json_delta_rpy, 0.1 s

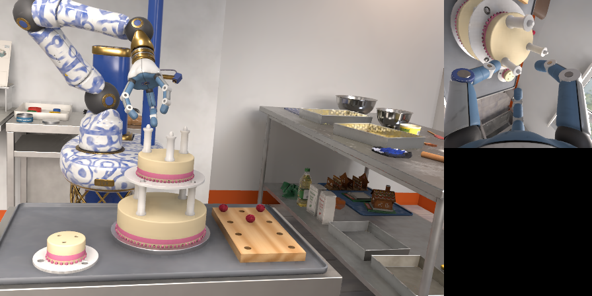R 465 171 298, 58 18 -79, 81 -20 55, 65, tips 0 -41 147, 35 20 147, -35 20 147. Base. Camera 1620 207 480, -97 12 -21, 11 99 9

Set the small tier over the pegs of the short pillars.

{"arm": {"position": {"x": 10.9, "y": -7.9, "z": 0.7}, "rotation": {"roll": 0.0, "pitch": 2.1, "yaw": -1.0}, "grip": 0.67, "thumb": {"thumb_x": 0.0, "thumb_y": -4.4, "thumb_z": 0.0}, "index": {"index_x": 3.0, "index_y": 1.7, "index_z": 0.0}, "middle": {"middle_x": -3.3, "middle_y": 1.5, "middle_z": 0.1}}}
